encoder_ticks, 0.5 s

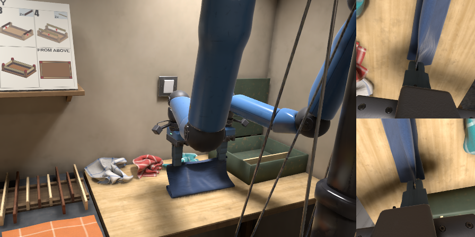R joints -19 8 90 1 -101 -69, 457 -82 114, -4 0 -100, 100 -4 -4, 3. L joints -16 9 90 1 -101 -77, 466 106 114, -5 0 -100, -100 4 5, 3. Torso joints 816. Base. Camera -424 577 549, 85 -45 -26, -45 -89 5
1831,2143,3075,2059,900,1266,3,1870,2148,3068,2054,898,1177,3,816,0,0,2048

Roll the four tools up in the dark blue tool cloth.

1871,2307,2727,2069,1040,1223,0,1897,2320,2705,2065,1046,1148,0,816,0,0,2048
